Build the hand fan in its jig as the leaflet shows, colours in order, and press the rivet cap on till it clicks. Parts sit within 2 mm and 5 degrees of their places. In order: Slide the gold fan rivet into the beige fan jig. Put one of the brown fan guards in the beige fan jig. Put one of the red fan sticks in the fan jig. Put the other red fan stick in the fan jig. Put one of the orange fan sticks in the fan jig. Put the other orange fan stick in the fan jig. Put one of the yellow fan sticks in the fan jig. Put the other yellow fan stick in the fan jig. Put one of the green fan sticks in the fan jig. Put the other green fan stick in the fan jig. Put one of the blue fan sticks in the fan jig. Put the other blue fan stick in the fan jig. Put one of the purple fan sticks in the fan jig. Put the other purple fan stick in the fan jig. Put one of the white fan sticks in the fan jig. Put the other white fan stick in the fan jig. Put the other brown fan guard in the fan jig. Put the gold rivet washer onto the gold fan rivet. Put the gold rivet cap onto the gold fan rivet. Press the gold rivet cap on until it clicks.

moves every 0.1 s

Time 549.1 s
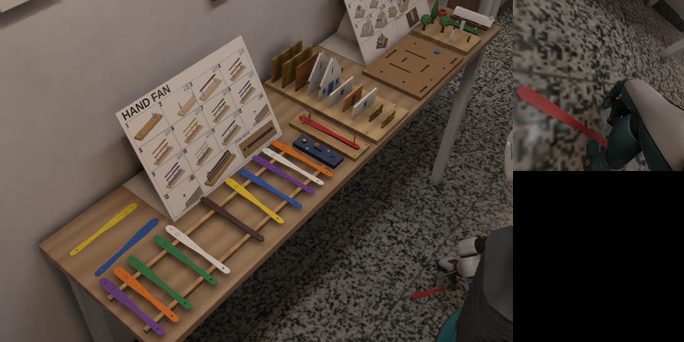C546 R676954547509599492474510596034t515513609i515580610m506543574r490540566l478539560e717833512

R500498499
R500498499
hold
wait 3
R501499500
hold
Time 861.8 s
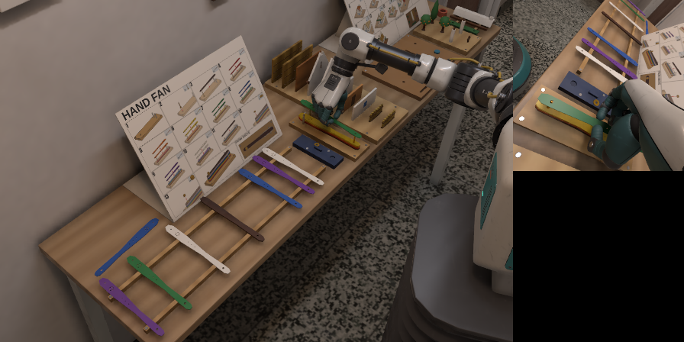C546 R553758546507600500431505427002t517533607i518557608m507543570r490541562l479540557e627707518

R501502498
R500500499500500500500
hold
R499500500
R500501500499500499500
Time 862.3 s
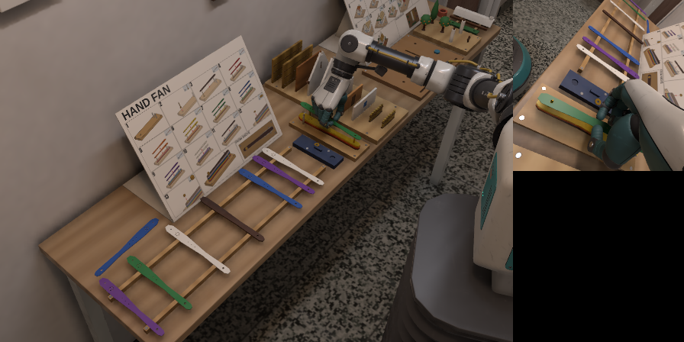C546 R553760546507600500431505427002t517533607i518557608m507543570r490541562l479540557e626708517

R501502499498500498500
R500501498499500498500
hold
hold
R501498499
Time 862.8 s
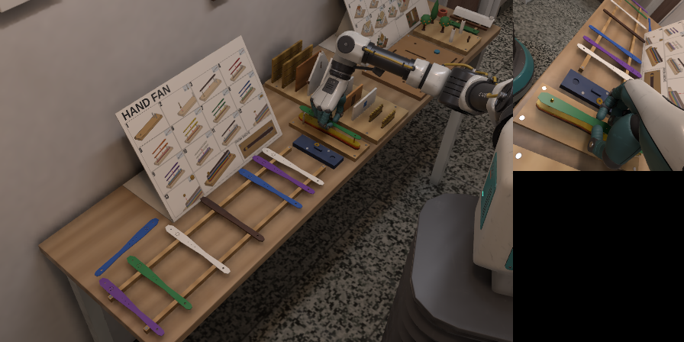C546 R553761546510599498432505427002t517533607i518557608m507543570r490541562l479540557e624709516

hold
R502494499502500502500
R502491498503500503500
R502493498502500503500
hold
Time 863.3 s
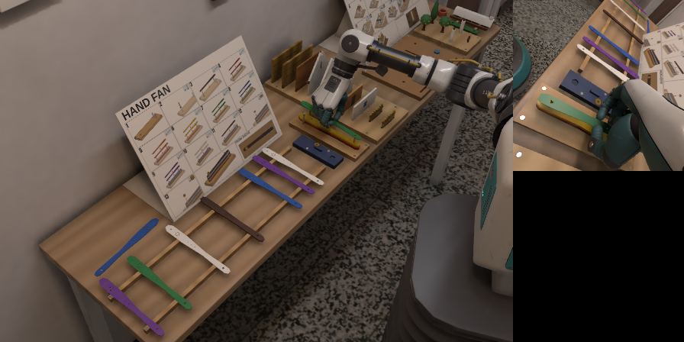C546 R553759546507600501431505427002t517533607i518557608m507543570r490541562l479540557e628707518

R500499498
R500500498
R499500499
R499500500
R499501500499500499500
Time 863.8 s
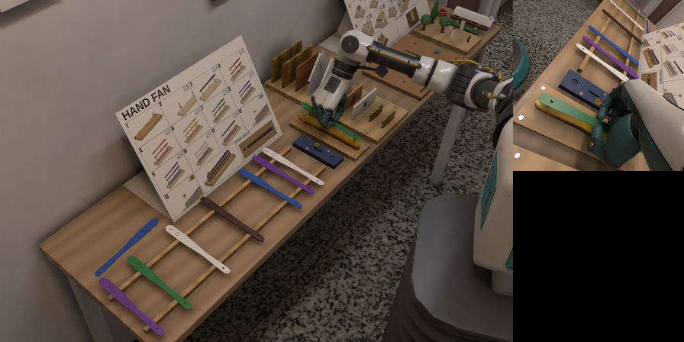C546 R553760546506600501431505428002t517533607i518557608m507543570r490541562l479540557e627708517

R501502499499500498500
R501501499499500498500
hold
hold
hold
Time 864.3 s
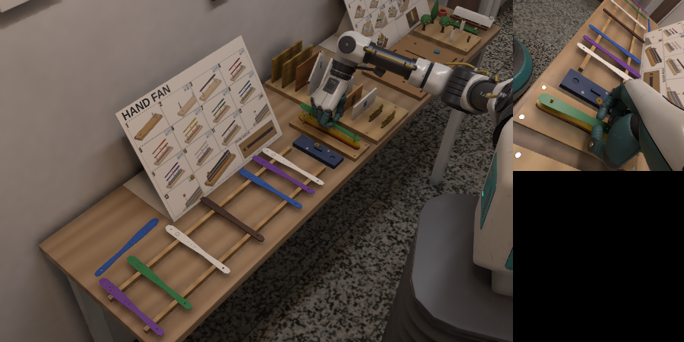C546 R553761546509600499431505427002t517533607i518557608m507543570r490541562l479540557e625709516

R501502499500500499500
R501505499498500498500
R500507498497500497500
R500507498498500497500
R500507499498500497500
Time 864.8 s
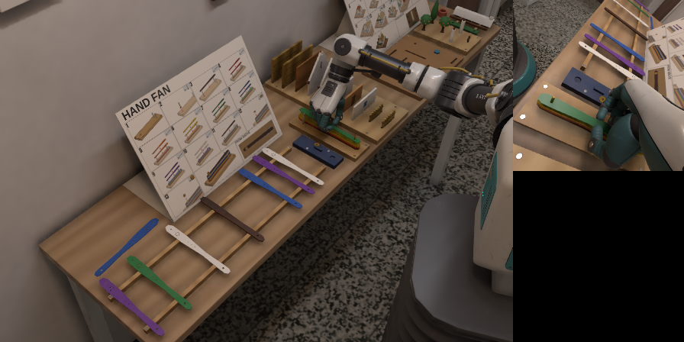C546 R553764546512599496432505427002t517533607i518557608m507543570r490541562l479540557e620711515

R500506499498500497500
hold
hold
R502498499500500500500
hold
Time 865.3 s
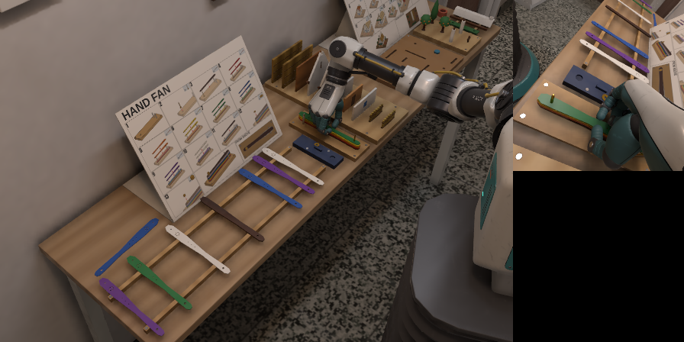C546 R553766546515599494432506427002t517533607i518557608m507543570r490541562l479540557e617713514

hold
hold
R500497499t500501499i500499500
hold
R501496498t500499500i500501500
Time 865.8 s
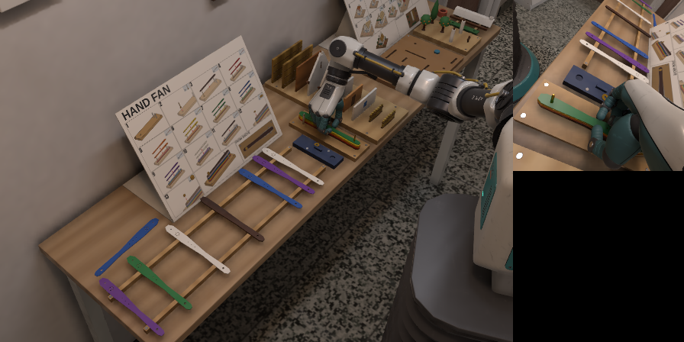C546 R553766546515599494432506427002t517534607i518557608m507543570r490541562l479540557e617712514

R501496498t500496500i500503499
R501495499t500494500i499505499
R501493499t500497500i499507500m500500502r500500502l500499501
R501491498l500500502
R500490498500501500500m500500502r500500502l500500502
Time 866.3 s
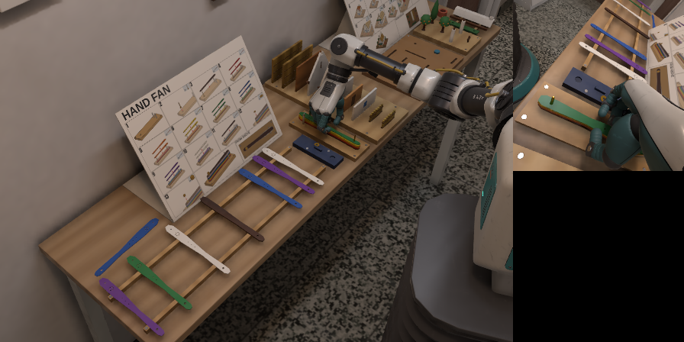C546 R553764546515599494432506427010t517529607i518564608m507543571r490540564l479540558e618712514

R496492496501509502500m500500502r500500502l500500502
R491495492503517504500m500500502
R486497486503521504500
R480496482503523505500i500499500
R472496478504523505500
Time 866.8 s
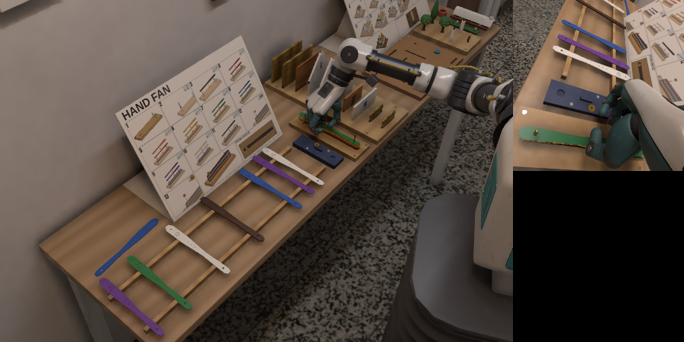C546 R547762541508600494414504450010t517529607i517565608m507543574r490540566l478539559e629710515

R468496474504522504500
R471497476504523504500
R479497482505522503500
R489497490503514502500
hold
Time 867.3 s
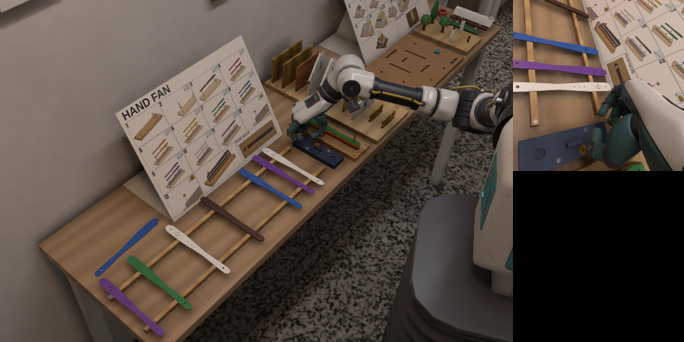C546 R534761532501600500401501483010t517529607i518564608m507543574r490540566l478539559e631719508

hold
hold
B501501503
B503503511
B505506523
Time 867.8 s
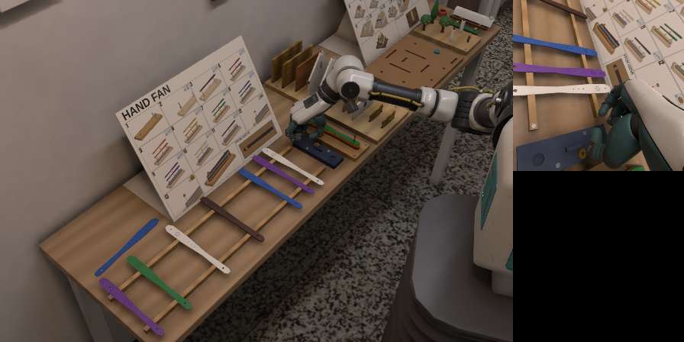C546 R532761531501600500401501483010t517529607i518564608m507543574r490540566l478539559e629719508

B508509536
B511511548
B513514558
B514516566
B515518571
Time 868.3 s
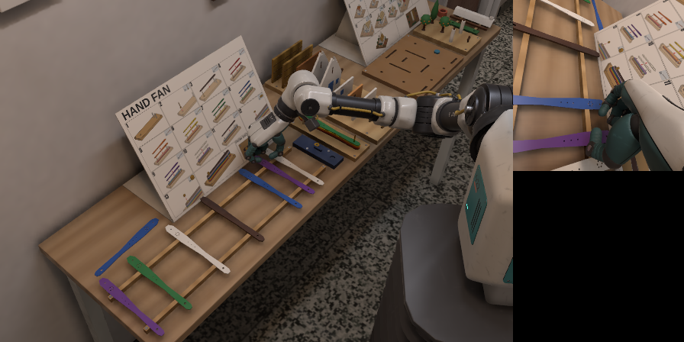C546 R502761508501600500406501465010t517529607i518564608m507543574r490540566l478539559e602719504

B516519575
B517520578
B516519577
B516519577
B515518573
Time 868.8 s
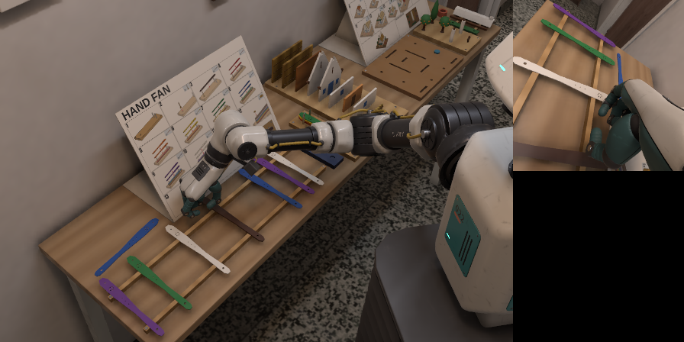C546 R466761464501600500420501440010t517529607i518564608m507543574r490540566l478539559e563719488

B514517566
B512514556
B510511547
B508508535
B505506523
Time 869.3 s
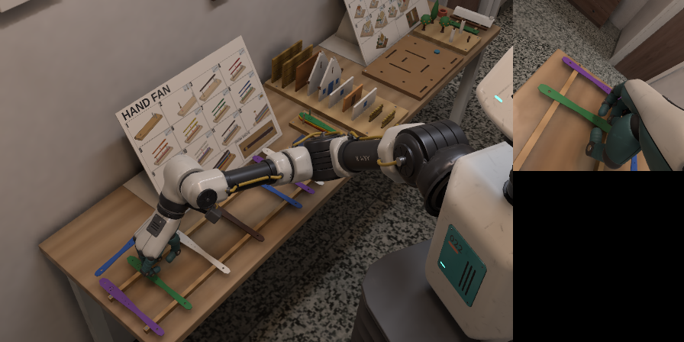C546 R449761428501600501433501425010t517529607i518564608m507543574r490540566l478539559e539719471

B502503511
hold
hold
hold
hold
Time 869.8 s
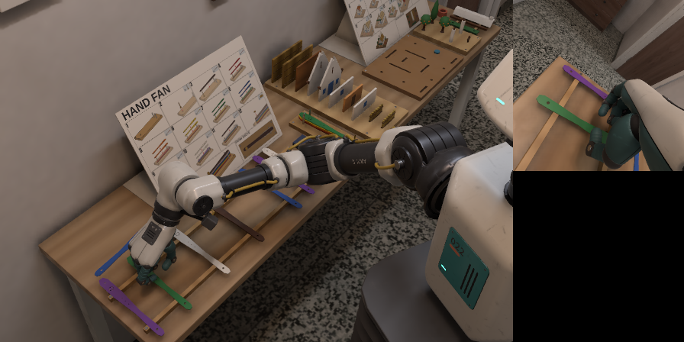C546 R448761425501600500435501424010t517529607i518564608m507543574r490540566l478539559e537719469

hold
R501506498
R501513499
R502516499
R501514499
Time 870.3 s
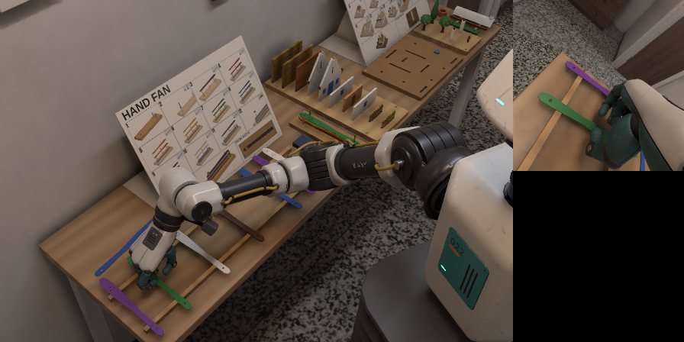C546 R448766424501600500435501424010t517529607i518564608m507543574r490540566l478539559e538722466

R501509499
hold
hold
hold
R501502500
R501506500
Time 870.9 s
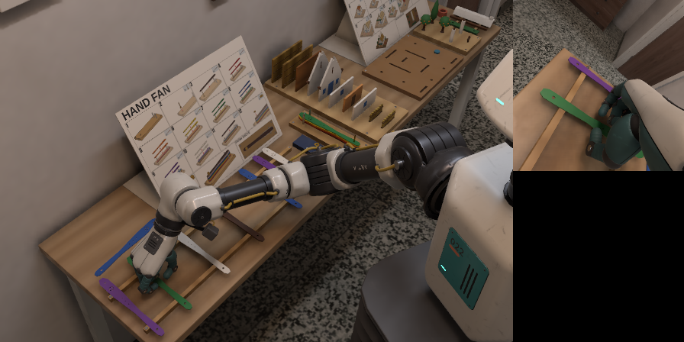C546 R448769424501600501435501424010t517529607i518564608m507543574r490540566l478539559e539724465

R501506500
hold
hold
hold
Rt501505500i501495500
R501498499
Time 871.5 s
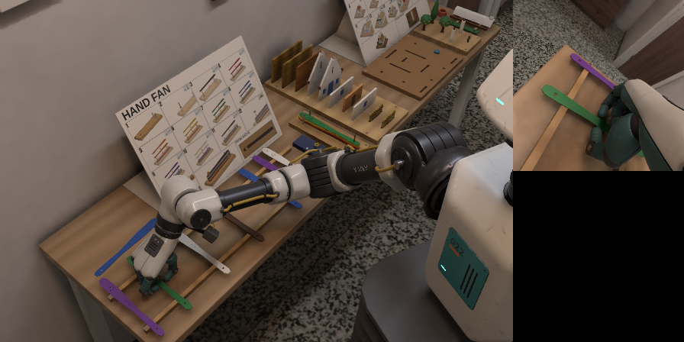C546 R448771424501600501435501424006t518531607i518562608m507543574r490540566l478539559e539724464

Rt500504500i500495500
Rt500502500i501495500
Ri501495500
Rt500498499i500499499
Rt500499499i500499499m500500499r500500499l501500499
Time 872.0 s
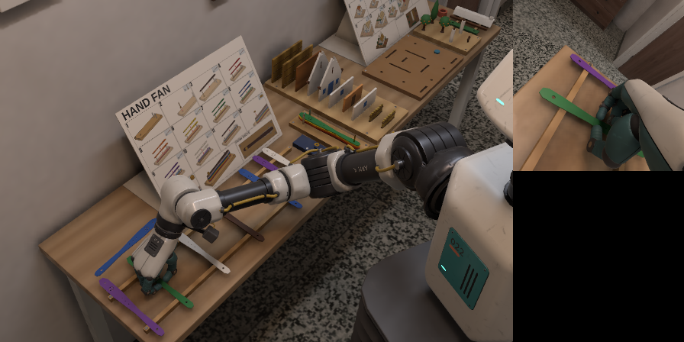C546 R448771424501600501435501424003t518533607i519557608m507543574r490540566l478539559e539724464

Rt500501499i500498499m500500498r500500498l501500498
Rt500502499m500500497r500500497
Rl500500498
Rm500500498
hold
R501496499
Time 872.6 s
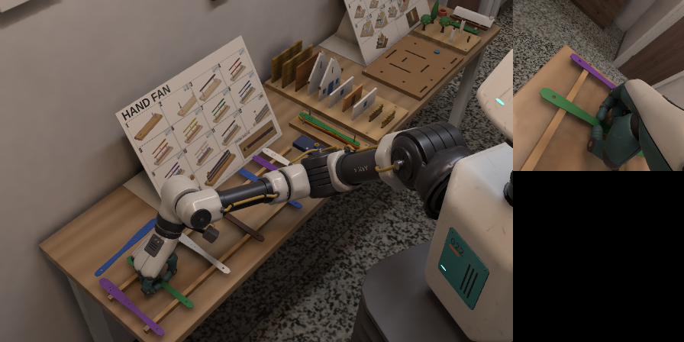C546 R448771424501600501435501424002t518533606i519557608m507543570r490540563l479540557e539724464

R501492499
R501487499
R501483500
R501481500501499501500
R501481500501496501500
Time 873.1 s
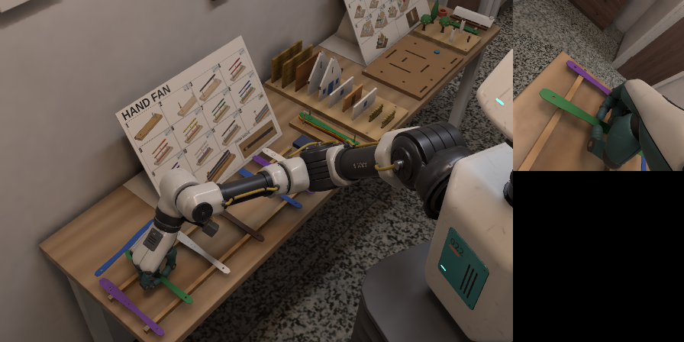C546 R448765424500600501435501424002t518533606i519557608m507543570r490540563l479540557e538721467

R500478500500494501500
R500471499500493501500
R500463500500493501500
R500455500501493500500
R500456501501493500500
